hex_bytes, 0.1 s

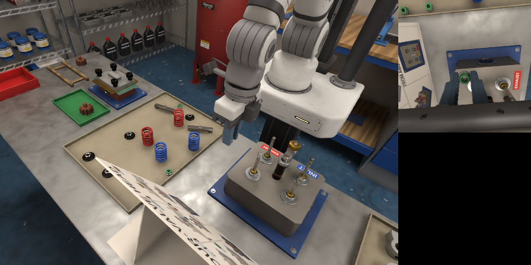R 98 384 402, -1 100 0, 65 0 76, 17. Base. Camera 570, 4 68 73, 100 -6 0

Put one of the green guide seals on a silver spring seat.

6AF82979A800800800FFF800800800
